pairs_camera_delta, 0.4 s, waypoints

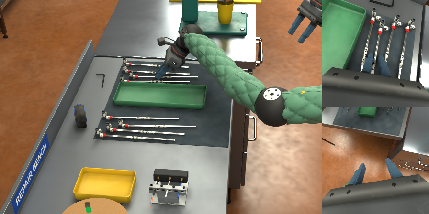R 491 -260 1871, -51 78 36, -32 -56 77, 60. L -8 -126 1993, -57 64 51, 6 -59 80, 17. Camera 1990, -5 -80 -60

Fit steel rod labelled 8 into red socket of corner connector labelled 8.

R: position x=+0 y=+0 z=+0 | L: position x=+30 y=-39 z=-57 rotation rx=+0.1 ry=+3.0 rz=+2.2 grip=+43
